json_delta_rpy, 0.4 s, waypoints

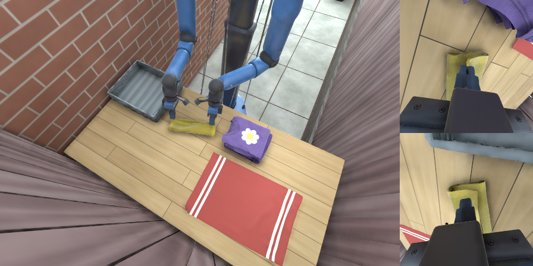R 488 -99 70, 31 9 -95, -90 -28 -32, 0. L 408 108 57, 36 12 -92, 88 27 38, 3. Base. Camera 846 314 977, -35 -23 -91, -50 87 -3

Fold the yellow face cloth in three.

{"right": {"position": {"x": 0.4, "y": -0.2, "z": 0.2}}, "left": {"position": {"x": -9.8, "y": -3.2, "z": -18.9}, "rotation": {"roll": 1.1, "pitch": -3.0, "yaw": 0.0}, "grip": 0.01}}
